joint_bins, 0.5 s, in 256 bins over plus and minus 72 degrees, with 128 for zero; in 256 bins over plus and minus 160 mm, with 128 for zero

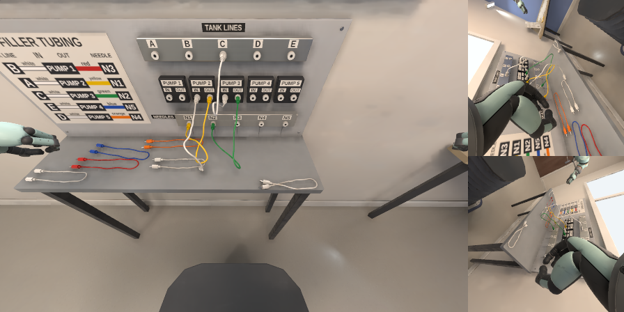R joints -5 75 55 113 151 -115 -24, 339 -443 1152, 45 -12 -88, 26 97 0, 0, tips 15 30 91, 16 48 92, 5 36 62. L joints -17 82 52 120 141 -90 -27, 357 395 1126, 40 10 -91, -34 94 -4, 0, tips 15 -30 90, 16 -48 92, 6 -37 62. Torso joints 250. Base. Head 0 43. Camera 134 0 1372, 65 0 -76, 0 -100 0

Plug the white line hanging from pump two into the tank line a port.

128 128 128 128 128 128 128 1 128 128 128 128 128 128 128 128 128 141 147 77 151 73 200 176 0 128 128 128 128 128 128 128 128 128 128 128 128 128 128 128
